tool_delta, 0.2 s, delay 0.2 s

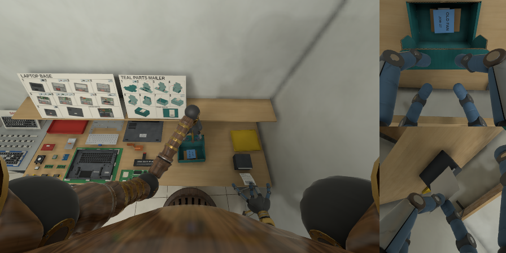R 410 1036 136, -1 47 88, 0 -88 47, 0, tips 0 -8 178, 117 0 177, 0 8 178, -115 0 177. L 11 904 455, 0 100 4, -68 3 -74, 65, tips 0 42 179, 42 0 179, 0 -42 179, -43 0 179. Base. Head 0 60. Camera 1169, 0 87 50, 100 0 0

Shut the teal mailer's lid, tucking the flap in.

R538525501501503499500t500506496i500500500m500489494r500500499 L502503542490510500501t500501500i500500500m500500500r500500500 B500500500 E499500
